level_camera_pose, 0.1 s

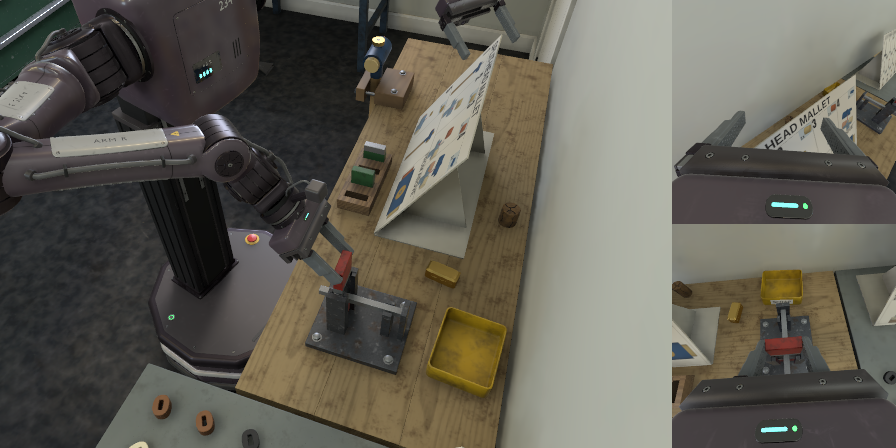R 6 705 528, 63 74 -22, -32 0 -95, 50. L 303 567 965, 42 45 -79, -89 4 -46, 110. Base. Camera 878, 0 75 66, 100 0 0
R502676382563574478468500405050 L576642491542545421411504454110 B500500500

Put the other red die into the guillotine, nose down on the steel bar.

R502680382563574478468500405038
